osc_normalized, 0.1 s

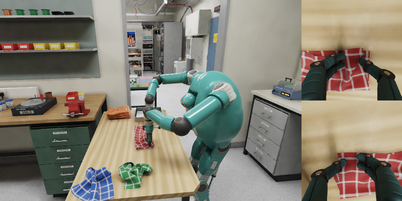R 410 -132 18, 1 2 -100, 13 99 2, 24, tips 0 -21 146, 12 20 146, -12 20 147. L 435 91 20, -1 -4 -100, 7 100 -4, 33, tips 0 26 145, 12 -24 147, -12 -24 147. Base. Camera 526 1110 668, -10 -94 -32, -99 11 -2

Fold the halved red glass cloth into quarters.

[0.000, 0.000, 0.000, 0.000, 0.000, 0.000, 0.86, 0.000, 0.027, -0.008, 0.000, -0.025, -0.006, 0.000, -0.019, -0.006, 0.000, 0.000, 0.000, 0.000, 0.000, 0.000, 0.73, 0.000, -0.038, -0.012, 0.000, 0.026, -0.006, 0.000, 0.025, -0.006, 0.000, 0.000, 0.000]
